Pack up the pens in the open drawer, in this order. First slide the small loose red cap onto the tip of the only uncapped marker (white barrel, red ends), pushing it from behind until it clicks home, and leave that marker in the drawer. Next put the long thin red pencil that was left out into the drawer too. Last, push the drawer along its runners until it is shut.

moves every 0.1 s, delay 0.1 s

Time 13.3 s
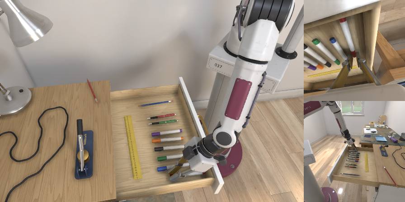C547 R523691340449586494512500401013

hold
hold
R500492500500500501500
R499479500500501502500
R495464505500503503500
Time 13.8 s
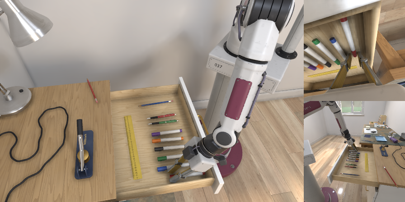C547 R523691340449586494512500401024

R487454513500507503500
R475454525501511504500
R465461535503514503500
R458469543504516503503
R455473546504517502500
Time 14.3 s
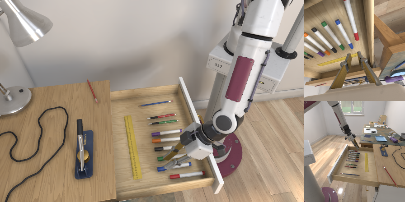C547 R517674347445583500502501400024

R455475547503518502500
R454475547503519502500
R454477548503519502500
R453479548502520501500
R453482548502520501503
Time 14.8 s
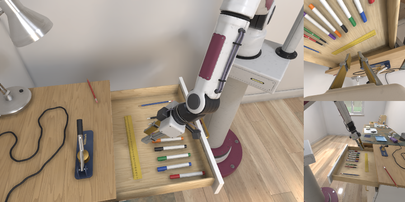C547 R498663367445582518476505403027

R453485549501520500500
R453488549501520500500
R452492550501521500500
R452495549500521500500
R452497549500521499500
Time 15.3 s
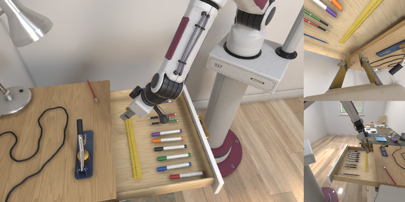C547 R478657388453582534449506414030

R452497549498520499503
R452498550498520499500
R452498550497519500504
R452499549496519500500
R452501549495519500500
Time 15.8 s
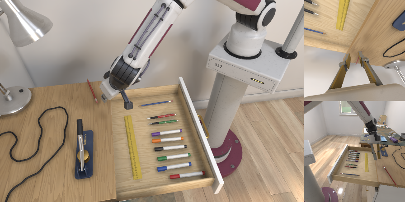C547 R458656409467583544426506433034

R452504549494518500500
R456507545495516501500
R463508538495513501500
R474506526497509501503
R486503514498505501500
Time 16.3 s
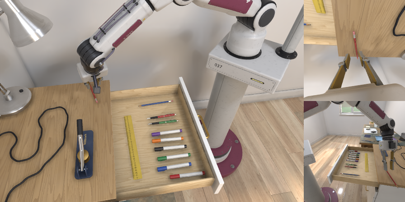C547 R439658429479587545411502454034

hold
R499500501
hold
R499500500
hold
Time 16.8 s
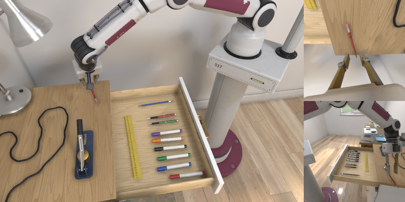C547 R436659433480587544409500458037

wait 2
R499511501500499500485
R497521502
R497527502
R498523501
R500514500
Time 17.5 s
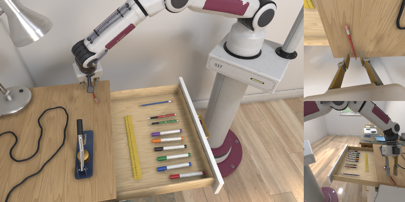C547 R435664433480587544409500458033

hold
hold
R500503500500500500490
R500503500500500500490
R500502500500500500488
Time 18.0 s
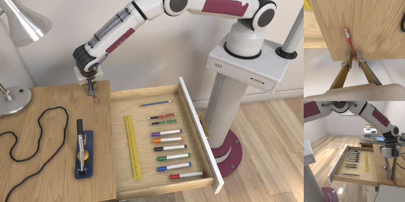C547 R435667433479587544409500457012

hold
hold
hold
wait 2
R500491500502498502500
R502482500505496504500
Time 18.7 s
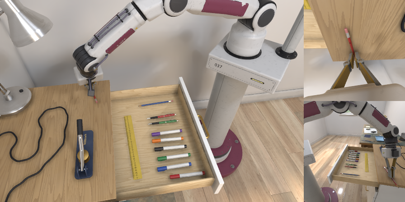C547 R435667433479587544410500457006

R511477499511492505500
R523482498516488504500
R535489496520484504500
R540494496521482503500
R543498495519479502500
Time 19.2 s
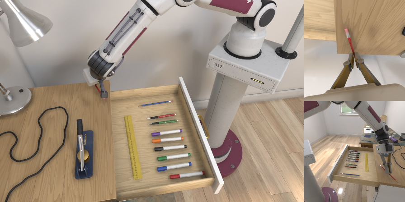C547 R443660432466576555417504444006

R544499495518478501500
R546500495515476501500
R547500494513474500500
R547500494510473499500
R548500493508473498500
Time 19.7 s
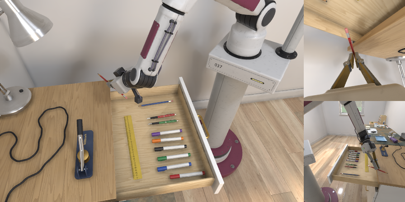C547 R462660430445562556441518421006

R549501493505473497500
R550501493502473495500
R551503493499474493500
R551504493497476492500
R550511492495478490500
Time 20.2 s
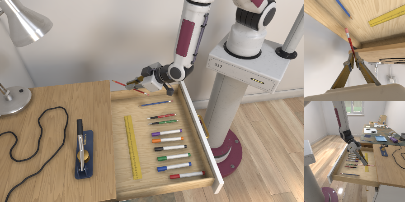C547 R482660427430563533477524406006

R548519493493480488500
R544531494491483486500
R539540495490485484500
R533547495489488482500
R528550495488491482500
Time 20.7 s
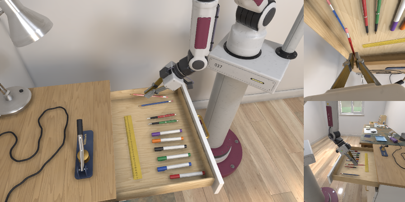C547 R502671423437577507507515401006

R521548497490494484500
R515544498492496488500
R507535499495498493500
R503527499497499497514
R500516499
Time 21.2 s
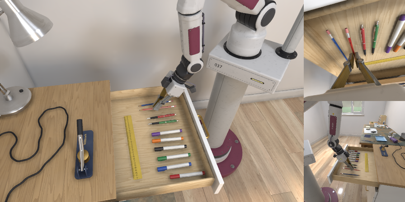C547 R509689422452587493515501401006

hold
hold
hold
hold
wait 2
R503487498501502499500
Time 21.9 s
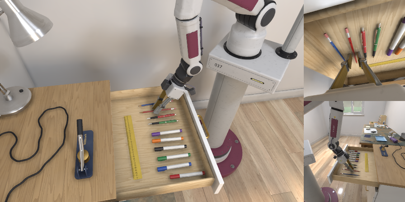C547 R509692422452587492516500401020

R508472494501504499500
R516455488501507498500
R523447483500510497500
R533449477499511496500
R542457470498510495500
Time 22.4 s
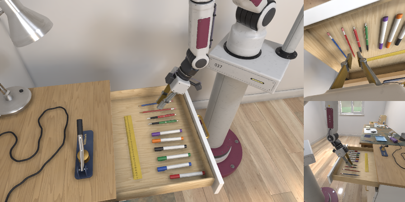C547 R515677418453588497507500400020

R551473465498508493500
R555486461498506492500
R558495459498504492500
R558499458498503494500
R558500458
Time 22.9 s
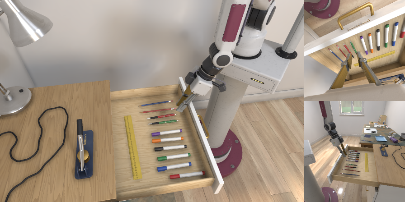C547 R536668403461592499497497400020

R558501458499502499500
R558501458499501501500
R556503459499501503500
R546513463500504504500
R533524470502507505500
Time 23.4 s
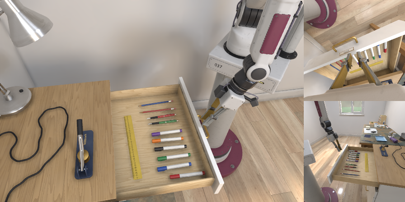C547 R560668385460592499494496400020

R516532481504510505500
R503531491504511504500
R498521497503508502500
hold
R499502500
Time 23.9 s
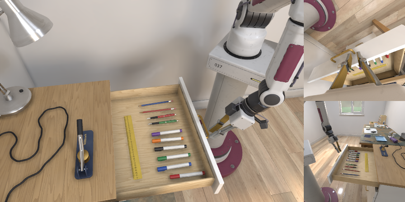C547 R565679378455589509481500402020

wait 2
R500500500
R499500500
R491500498
R480500497500500499500
R465500494
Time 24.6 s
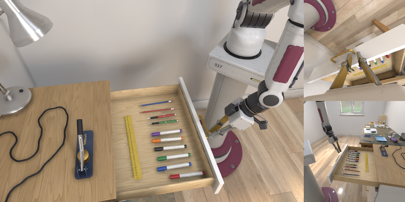C547 R564679378456589509481500402020

R453501493499499498500
R441501491499498499500
R435501491499497499500
R432500490499496500500
R431500490499495501500
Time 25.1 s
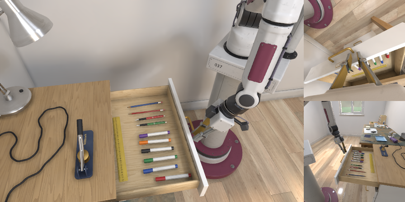C547 R546680375458590507483500401020

R430500490499493502500
R430500490499492502500
R430500490499491503500
R431499489499491504500
R431499489499490505500
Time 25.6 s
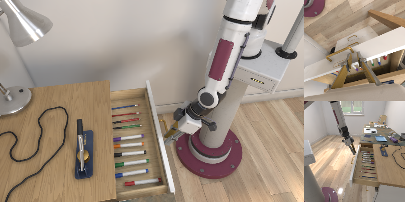C547 R517680372457590502493499400020

R431499489500490506500
R430499489500489507500
R432499489500489507500
R440499490500490506500
R450498491500492505500
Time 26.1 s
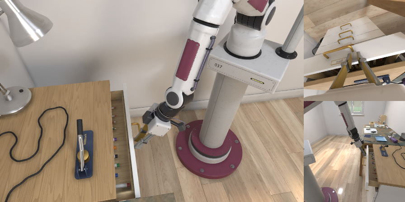C547 R488680368451587495508499400020

R464498493
R474498494
R482499496
R485500496
R489500497
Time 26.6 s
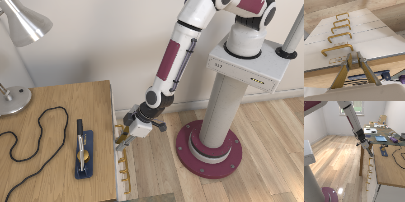C547 R472680366448585492516500401020

hold
hold
hold
R502498500500500501513
R513495502500500501536
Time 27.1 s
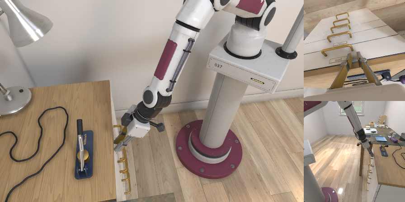C547 R472680365449585492515500401020

R528489504
R542484507500500501540
R545476507500500501538
R543471507500500500528
R535472507
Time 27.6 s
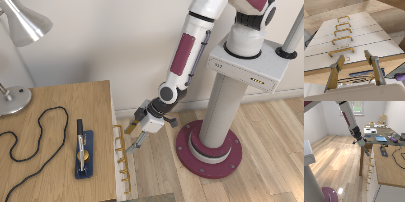C547 R484673367447584492516500401087

R527478506
R517487504
hold
hold
hold
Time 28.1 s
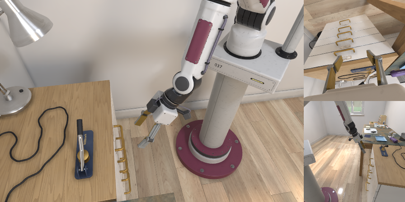C547 R493666369448585492516500401090

hold
hold
hold
hold
hold
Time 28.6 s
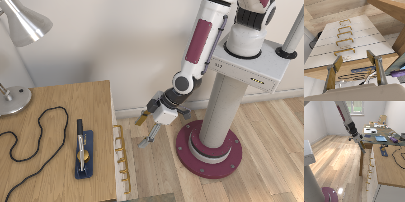C547 R493666369448585492516500401090

hold
hold
hold
hold
hold
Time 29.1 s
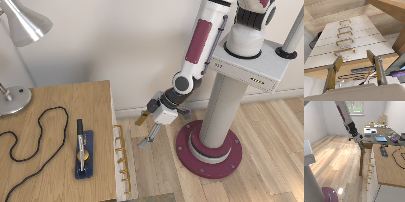C547 R493666369448585492516500401090

done
